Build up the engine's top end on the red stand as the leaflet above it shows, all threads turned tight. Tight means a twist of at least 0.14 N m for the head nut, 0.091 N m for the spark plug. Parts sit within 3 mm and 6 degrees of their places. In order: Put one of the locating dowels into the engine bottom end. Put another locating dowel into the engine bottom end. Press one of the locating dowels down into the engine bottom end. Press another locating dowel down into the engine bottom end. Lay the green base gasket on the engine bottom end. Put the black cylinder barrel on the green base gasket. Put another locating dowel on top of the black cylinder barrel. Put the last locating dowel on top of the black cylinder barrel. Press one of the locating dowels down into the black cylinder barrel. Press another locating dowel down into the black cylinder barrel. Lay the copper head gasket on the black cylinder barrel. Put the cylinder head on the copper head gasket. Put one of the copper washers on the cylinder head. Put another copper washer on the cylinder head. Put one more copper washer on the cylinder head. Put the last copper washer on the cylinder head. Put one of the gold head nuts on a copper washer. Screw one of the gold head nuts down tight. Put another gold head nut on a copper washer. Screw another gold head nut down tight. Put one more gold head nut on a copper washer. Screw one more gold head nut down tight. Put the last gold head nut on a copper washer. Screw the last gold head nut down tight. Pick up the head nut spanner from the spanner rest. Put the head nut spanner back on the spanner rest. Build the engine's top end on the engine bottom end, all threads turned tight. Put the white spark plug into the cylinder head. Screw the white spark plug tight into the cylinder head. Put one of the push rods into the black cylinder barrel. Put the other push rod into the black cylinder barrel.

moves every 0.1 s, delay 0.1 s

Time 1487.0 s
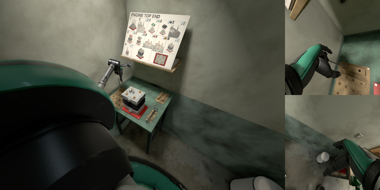C545 R644537224501600500568499573096t515488623i521606624m504606625r487607622l472604602e603553158 L451625430498600504511505401048t516496624i515409625m506457574r490459566l479461559e440583320 E543545

Lt500488500i500512500
Lt500490500i500511500
Lt500491500i500512500
Lt500492500i500511500
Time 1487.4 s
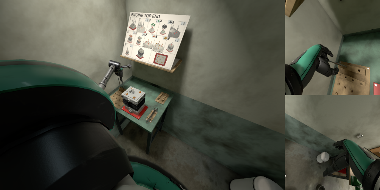C545 R644537224501600500568499573096t515488623i521606624m504606625r487607622l472604602e603553158 L451627430498600504511505401027t515482625i515424626m506457574r490459566l479461559e440583320 E543545

Lt500492500i500506500
Lt500497500i500504500
Lt500500499
Lt501496499i501507499m500500499r500500499
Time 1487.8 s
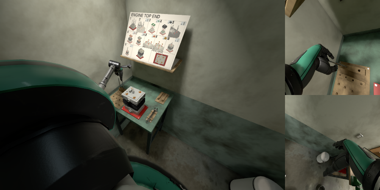C545 R644537224501600500568499573096t515488623i521606624m504606625r487607622l472604602e603553158 L451627430498600504511505401014t515474625i515433626m506457574r490459566l479461559e440583320 E543545

L500500500t500498500i500501500m500499500r500501500
L500501500
L500503500
L500506500
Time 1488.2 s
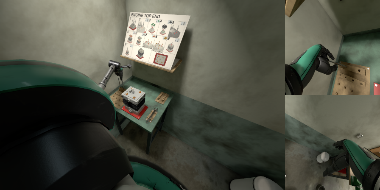C545 R644537224501600500568499573096t515488623i521606624m504606625r487607622l472604602e603553158 L451627430498600504511505401011t515472624i515436626m506456574r490460566l479461559e440583320 E543545

L500509500
L500510500500499499500m500501500
L500509500
L500507500
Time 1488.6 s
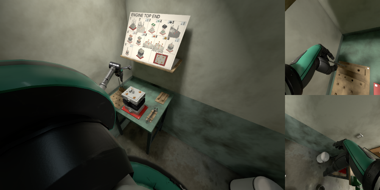C545 R644537224501600500568499573096t515488623i521606624m504606625r487607622l472604602e603553158 L451630430498600504511504401011t515472624i515435626m506456574r490460566l479461559e441583320 E543545

L500505500
hold
hold
Lt500497500i500504500
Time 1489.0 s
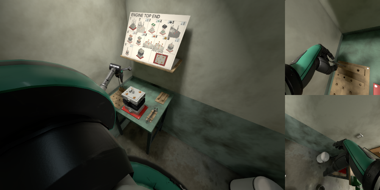C545 R644537224501600500568499573096t515488623i521606624m504606625r487607622l472604602e603553158 L451632430499600504512505401011t515472624i515435626m507457574r490460566l479461559e441584320 E543545

Lt500495500i501506500
Lt500495500i501506500
Lt500495500i501506500
Lt500496500i500506500
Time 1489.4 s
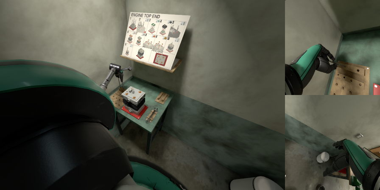C545 R644537224501600500568499573096t515488623i521606624m504606625r487607622l472604602e603553158 L451632430499600504512505401003t515467624i516441626m507457574r490460566l479461559e441584320 E543545

Lt500496500i501506500
Lt500495500i501506499
Lt500499500i501503499
Lt501495498i501507498m500500499r500499499
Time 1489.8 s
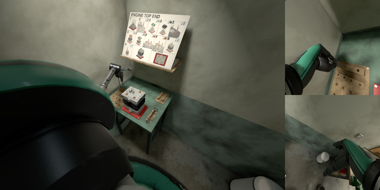C545 R644537224501600500568499573096t515488623i521606624m504606625r487607622l472604602e603553158 L451632430499600504512505401000t515464625i517446626m507457574r490460566l479461559e441584320 E543545

Lt501490496i501511496m500500497r500500497l500500498
Lt501488496i502513495
Lm500500497r500500497l501500497
Li502511496m500500497r500500497
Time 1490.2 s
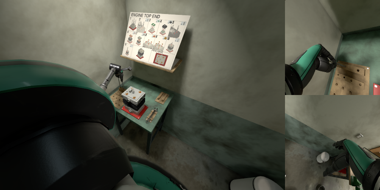C545 R644537224501600500568499573096t515488623i521606624m504606625r487607622l472604602e603553158 L451632430499600504512505401000t515464624i517448626m507457572r490460563l479461557e441584320 E543545

L500497500t502488496m500500497r500500497l501499498
L500494500m500500497r500500497l500500498
L500489500
L500486500m500500497r500499497l500500498
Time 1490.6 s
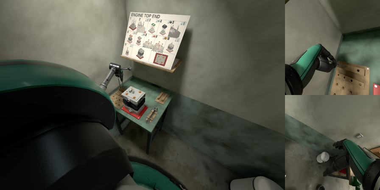C545 R644537224501600500568499573096t515488623i521606624m504606625r487607622l472604602e603553158 L451631430499600505512505401000t515463624i517447626m507457568r490460560l479460554e441584320 E543545

L499484500
L499482500m500500497r500499498l500499498
L499481499
L500481500
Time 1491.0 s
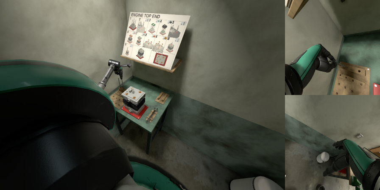C545 R644537224501600500568499573096t515488623i521606624m504606625r487607622l472604602e603553158 L451624430499600505512505401000t515463624i517447626m507457564r490459557l478459552e440583320 E543545

L500484500t503489496m500499499r500499499l500499499
L501488500
L500494500
Lm500499499r499498499
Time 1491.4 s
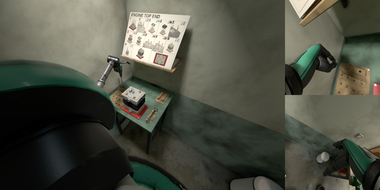C545 R644537224501600500568499573096t515488623i521606624m504606625r487607622l472604602e603553158 L451618430499600505512505401000t515463624i517447626m507456563r490458556l478458551e439582321 E543545

L500499500
hold
hold
hold
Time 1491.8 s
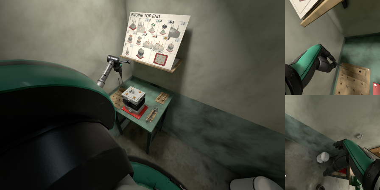C545 R644537224501600500568499573096t515488623i521606624m504606625r487607622l472604602e603553158 L451618430499600504512505401000t515463624i517447626m507455562r490457556l478458551e439582321 E543545

hold
L502495495500502500500
L505489490500505500500
L508481483501508500500
